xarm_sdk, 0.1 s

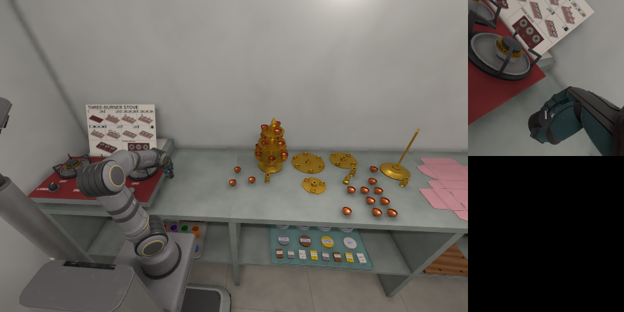R 440 83 979, 0 1 -100, 99 14 0, 29, tips 12 17 105, 17 58 105, 3 59 105. Base. Camera -297 -341 1678, 78 10 -61, 9 -99 -4
arm.set_servo_cartesian([440.3, 83.4, 979.1, -179.9, -0.5, 98.2])
arm.set_gripper_position(303)
arm.move_thumb(12.3, 17.0, 104.8)
arm.move_index(17.1, 57.9, 105.1)
arm.move_middle(3.2, 58.7, 104.9)
base.move(0.0, 0.0, 0.0)

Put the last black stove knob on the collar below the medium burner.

arm.set_servo_cartesian([440.3, 83.3, 979.2, -179.9, -0.5, 98.2])
arm.set_gripper_position(144)
arm.move_thumb(13.4, 36.2, 100.6)
arm.move_index(16.7, 45.6, 101.6)
arm.move_middle(3.6, 52.9, 103.1)
base.move(0.0, 11.4, 0.0)
